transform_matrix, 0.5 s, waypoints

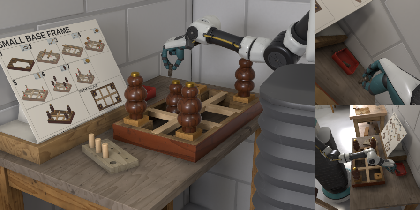R 623 -493 128, 25 -25 -93, 97 3 25, 7, tips 14 34 124, 24 57 126, 6 56 125, -10 43 56, -22 41 51. Base. Camera -67 1002 566, 42 -84 -34, -90 -45 -1
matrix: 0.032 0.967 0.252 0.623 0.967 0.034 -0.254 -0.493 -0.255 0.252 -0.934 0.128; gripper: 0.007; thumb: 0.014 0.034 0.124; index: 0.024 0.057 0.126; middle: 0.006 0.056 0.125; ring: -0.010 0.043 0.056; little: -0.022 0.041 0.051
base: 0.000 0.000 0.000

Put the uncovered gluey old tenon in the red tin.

matrix: 0.033 0.966 0.257 0.625 0.966 0.035 -0.257 -0.492 -0.257 0.256 -0.932 0.128; gripper: 0.000; thumb: 0.017 0.047 0.120; index: 0.022 0.046 0.122; middle: 0.006 0.053 0.123; little: -0.021 0.041 0.051
base: 0.024 -0.026 0.207
